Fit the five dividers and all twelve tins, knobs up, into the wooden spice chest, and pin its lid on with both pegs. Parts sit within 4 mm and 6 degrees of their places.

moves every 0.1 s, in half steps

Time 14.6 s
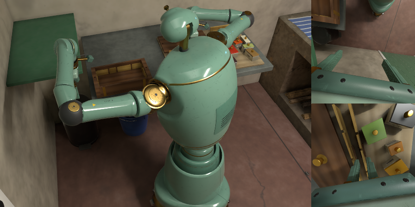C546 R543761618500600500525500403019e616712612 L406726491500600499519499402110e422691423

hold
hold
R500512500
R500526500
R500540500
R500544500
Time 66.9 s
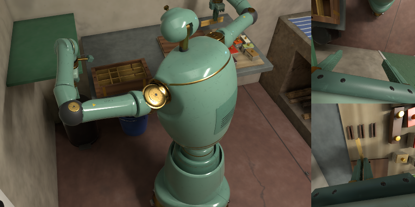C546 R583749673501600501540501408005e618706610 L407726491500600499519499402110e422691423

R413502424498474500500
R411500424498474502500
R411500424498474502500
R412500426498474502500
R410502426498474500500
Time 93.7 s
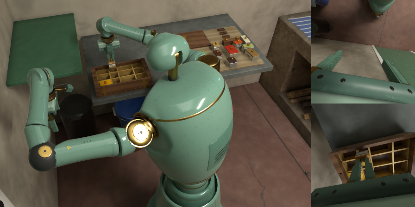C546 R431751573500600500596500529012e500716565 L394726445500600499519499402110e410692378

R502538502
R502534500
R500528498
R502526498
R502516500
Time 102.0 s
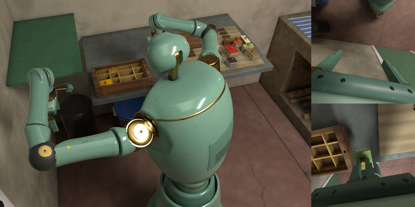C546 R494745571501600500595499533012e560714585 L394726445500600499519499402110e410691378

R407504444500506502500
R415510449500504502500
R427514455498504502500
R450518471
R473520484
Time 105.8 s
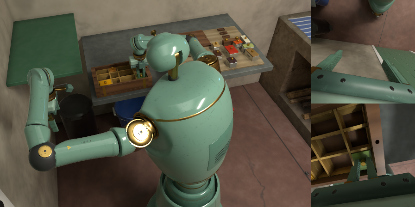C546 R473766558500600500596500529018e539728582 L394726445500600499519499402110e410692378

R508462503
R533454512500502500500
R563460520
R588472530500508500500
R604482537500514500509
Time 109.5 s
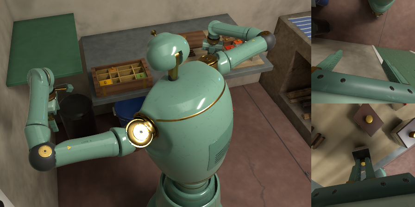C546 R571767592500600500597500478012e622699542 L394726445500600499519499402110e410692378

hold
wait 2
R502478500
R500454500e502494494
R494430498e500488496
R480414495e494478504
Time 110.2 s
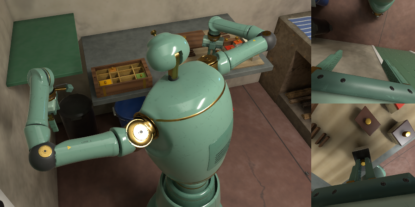C546 R571759592500600500597500477012e622698541 L394726445500600499519499402110e410691378

R451422489500504500500e483474523
R421440481500508500500e471480542
R399464476500514500500
R391480475500520500500
R387492473500524502500
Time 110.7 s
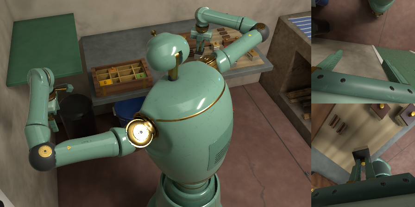C546 R551745588501600501595500468012e614693553 L394726445500600499519499402110e410692378

R387498473498524502500e434538586
R385500473500524502500e416570595
R389502473500526502500e398606594
R387502473498528502500e380616585
R385500475498526502500e369582568
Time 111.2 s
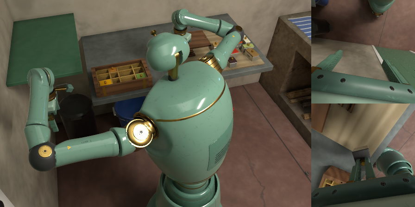C546 R522745581500600499585500447012e591713576 L394726445500600499519499402110e410691378

R385498475502524500500e377530550
R386498471502526500500e383498537
R388498471500526502500e392484527
R391498473500526502500e399472518
R391500475500526502500e397472510
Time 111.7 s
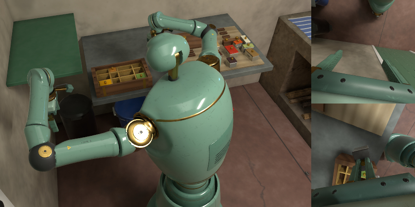C546 R493745574501600500572499430012e560714585 L394726445500600499519499402110e410692378

R387498475500526502500
R389500473500526502500
R389500473500526502500
R391500473500526502500
R389500473500526502500
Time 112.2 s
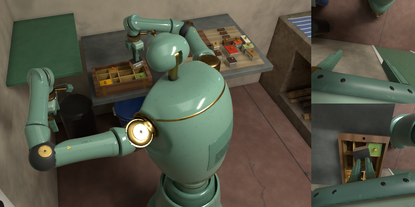C546 R464745567501600500554499416012e531709582 L394726445500600499519499402110e410691378

R389500473500526502500
R389500475500526502500e399500451
R389502475500526504500
R391506475500524504500
R401508478502518502500
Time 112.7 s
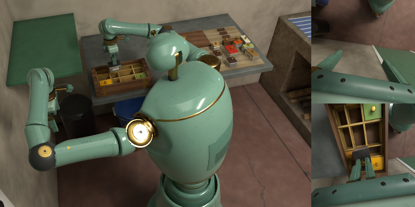C546 R435745560501600500534499406012e504707568 L394726445500600499519499402110e410692378

R413512480502512502500
R441520488
R468524496
R488516501
hold
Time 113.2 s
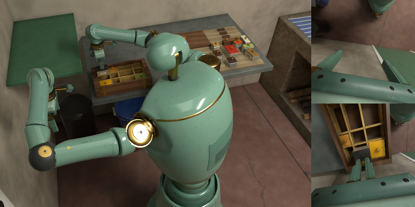C546 R421749557501600501529500404012e492708556 L394726446500600499519499402110e410692378

R502500502
hold
hold
hold
R502518502
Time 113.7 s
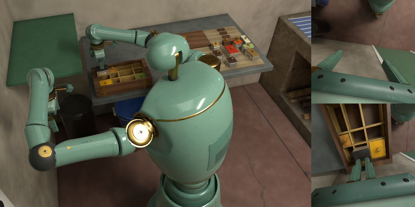C546 R421750557500600500529500404012e492709556 L394726445500600499519499402110e410692378

R502536504498502502500
R502540504
R502532502500500502500
R500528500
R500524500
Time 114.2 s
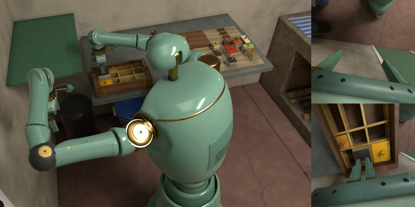C546 R421759558499600500529500404012e493714558 L394726445500600499519499402110e410692378

R500516500
hold
R502498498
hold
hold
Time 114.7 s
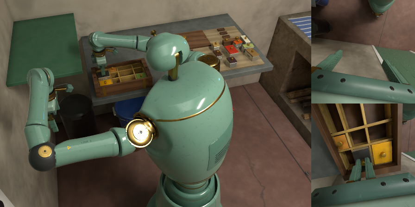C546 R421761558499600500529500404012e493716558 L394726445500600499519499402110e410692378

R502510498
R502520498
R500522500
R500518500
R500510498
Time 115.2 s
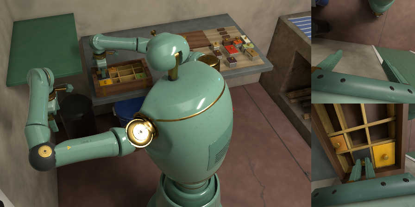C546 R421765558499600500529500404012e493718557 L394726445500600499519499402110e410692378

R502504500500500500514
R502500500500500500506
hold
hold
R502496500
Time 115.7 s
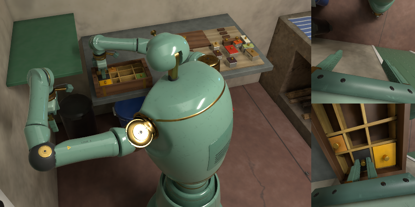C546 R421766558499600500529500404018e493719557 L394726445500600499519499402110e410692378

R502482500
R506464500
R530456508
R559458520
R586472530
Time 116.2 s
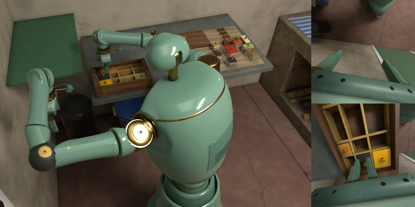C546 R429758560499600500529501404018e499715564 L394726445500600499519499402110e410692378

R602482535500500498509
R608492535
R610496535
R610498537498498498500
R610500537
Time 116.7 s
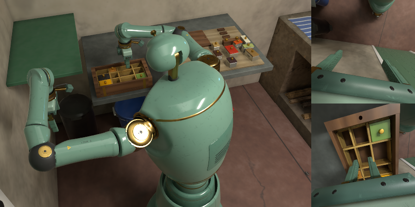C546 R456756570499600500530501405027e524715580 L394726445500600499519499402110e410692378

R612500535
R612500535
R612500535498498498500
R610500535
R610500537
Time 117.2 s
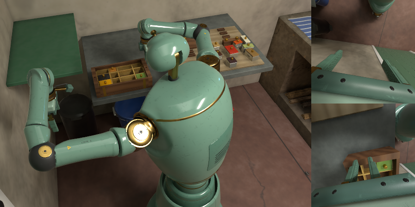C546 R484756579499600500531500405027e553715585 L394726445500600499519499402110e410692378

R612500537
R610500535500498498500
R612500537
R612500537
R610500535
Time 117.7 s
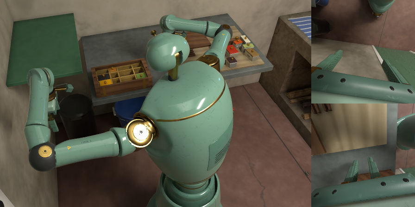C546 R509756588499600500532500405027e581713580 L394726445500600499519499402110e410692378

R610498535
R610498535500498498500
R610498537
R608500535
R610500535
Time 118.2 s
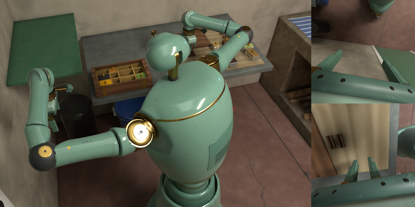C546 R540756598500600500533500405027e603707567 L394726445500600499519499402110e410692378

R610498535
R610498535500498498500
R608500535
R606502535
R606504535
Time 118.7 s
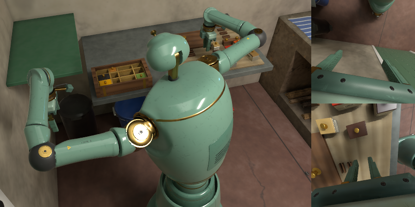C546 R568756607500600499533499406027e615703554 L394726445500600499519499402110e410692378

R598508532e520506473
R584512527e515512479
R557518518500498500500
R531520510
R512512505
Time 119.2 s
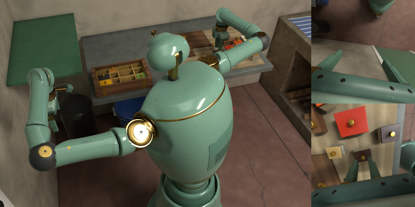C546 R584761613500600499534499406027e619704549 L394726445500600499519499402110e410692378

hold
hold
hold
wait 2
R498498498
hold
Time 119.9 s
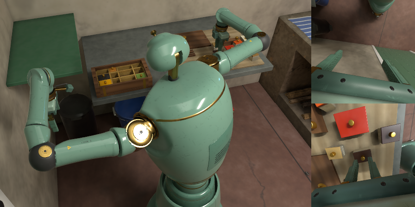C546 R584761613500600499534499406027e619704549 L394726445500600499519499402110e410692378

hold
hold
R502514500
R502528500502502500500
R502532500
R502526500
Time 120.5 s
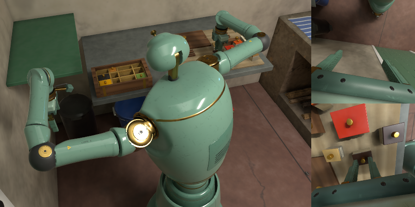C546 R584765613500600500533500406027e619705549 L394726445500600499519499402110e410692378

R500516500
hold
hold
R500498498500500500473
hold
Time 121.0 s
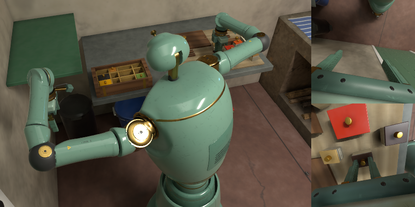C546 R584767613500600500533500406026e619705549 L394726445500600499519499402110e410692378

hold
hold
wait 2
R502478500
R500454500
R492428496e500492500
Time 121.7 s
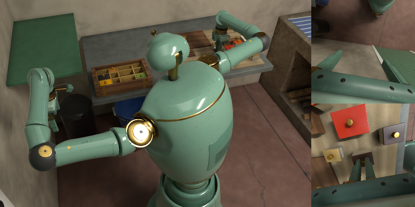C546 R584763613500600500533500406012e619704549 L394726446500600499519499402110e410692378

R481414491
R451422479
R422442465
R401464456
R395482453e478498531
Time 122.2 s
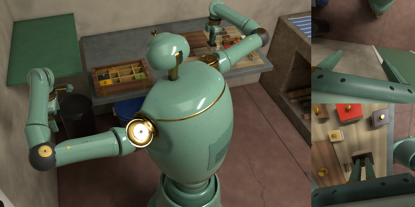C546 R570746606501600501533501406012e617699551 L394726445500600499519499402110e410691378

R393494451
R391498451500502502500
R391500451
R389500451
R393500451
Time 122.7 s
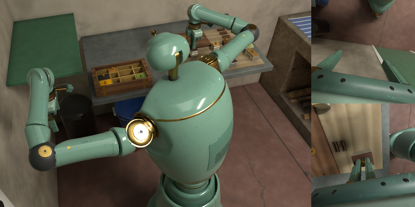C546 R542745594500600501532501405012e607702563 L394726445500600499519499402110e410691378

R393500451
R391500451498502502500
R391500451
R393498453e388540553
R393498451e391514543
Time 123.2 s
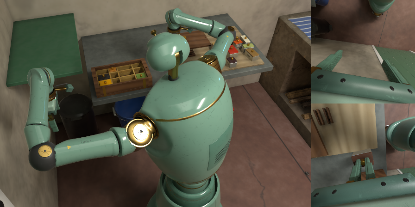C546 R514745581500600500532500405012e582714579 L394726446500600499519499402110e410691378

R393498451500502500500e392494533
R393498451e388490525
R395498451500502502500e391488515
R393500451e387486507
R393500451
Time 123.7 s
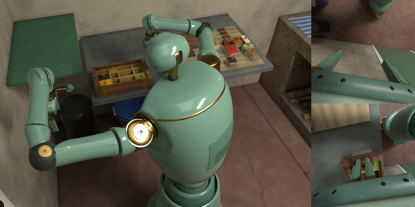C546 R486745569501600500531500405012e553712585 L394726446500600499519499402110e410691378

R393500451500502502500
R393500453
R393500453
R393502451
R395502451e398508457
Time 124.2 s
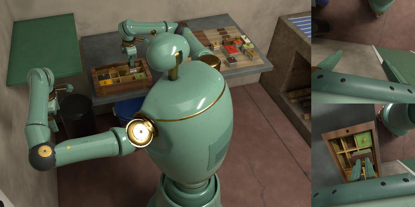C546 R458745556501600501530500405012e524709580 L394726445500600499519499402110e410691378

R403508456500502504500e407514454
R416514463e423516455
R444518474
R469520486498500502500
R488516497
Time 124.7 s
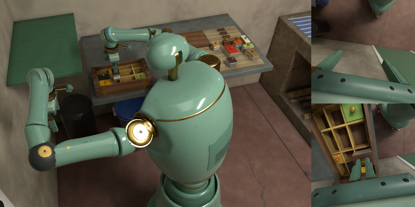C546 R440749548500600501529500404012e506712570 L394726445500600499519499402110e410691378

hold
hold
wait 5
R502498500
hold
R502498498
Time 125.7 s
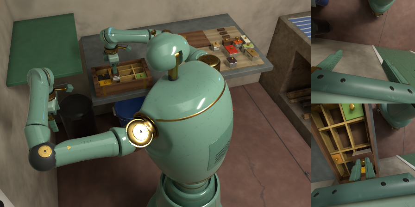C546 R439750548500600500529500404012e506713570 L394726445500600499519499402110e410691378

R502498498
R502508498
R500526498
R500538498500502500500
R500536500
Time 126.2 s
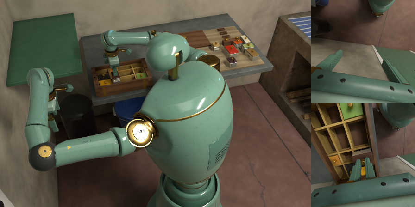C546 R439755548500600500529500404012e506717570 L394726445500600499519499402110e410691378

R502530500
R502528498
R502520500
R502510500
hold
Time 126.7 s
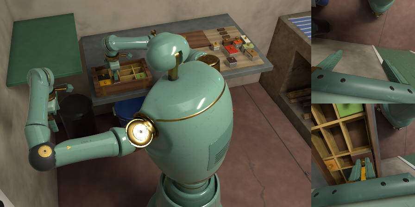C546 R439761548500600500529500404012e507721570 L394726445500600499519499402110e410691378

hold
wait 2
R500508500
R500520500
R500524498e500526496
R502520498
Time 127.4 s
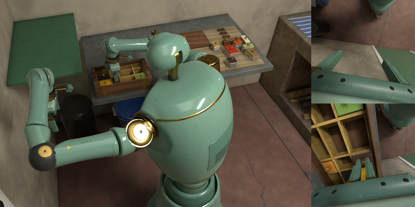C546 R439764548500600500529500404012e507724569 L394726445500600499519499402110e410692378

R502512498
R500504500502500500514
R500502500502500500506
hold
R502500500
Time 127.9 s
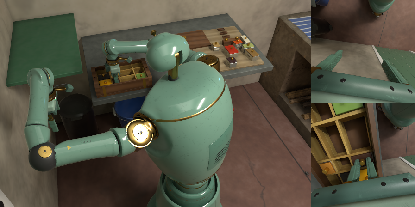C546 R439766548500600501529501404018e507726569 L394726445500600499519499402110e410692378

R502496500
R502482500
R506466502
R527456516
R552458529
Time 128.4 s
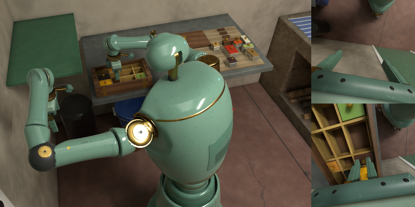C546 R443759550500600501529501404018e509722571 L394726445500600499519499402110e410692378

R575470545
R589482552498500500509
R597492556e598502542
R599496558e602506535
R600500558500502498500e603504527
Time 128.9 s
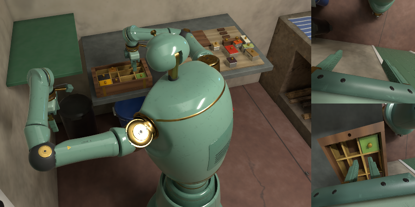C546 R465756564499600500528501404027e531720582 L394726445500600499519499402110e410692378

R599498558e603500521
R600500558500502498500
R600500558500502498500
R599500558
R600498558500502498500
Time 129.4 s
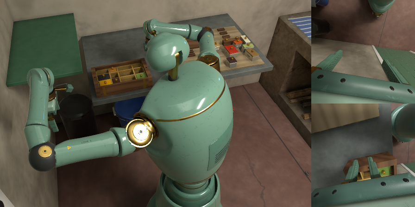C546 R491756579499600500527501404027e559719585 L394726445500600499519499402110e410692378

R599498558
R599500558500502498500
R599500558
R599498558
R597498556500502500500
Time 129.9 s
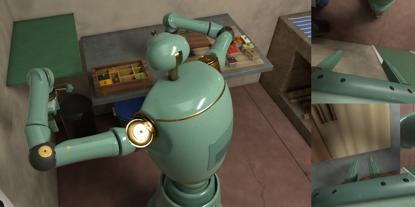C546 R516756594500600500526500403027e584715579 L394726445500600499519499402110e410692378

R597500556
R597498556
R597498556500502498500
R595498556
R597500556
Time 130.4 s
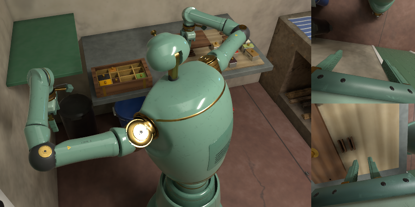C546 R541756609500600500524500403027e600707569 L394726445500600499519499402110e410692378

R599500556502502500500
R597498556
R597498556
R597500556500502498500
R597502556
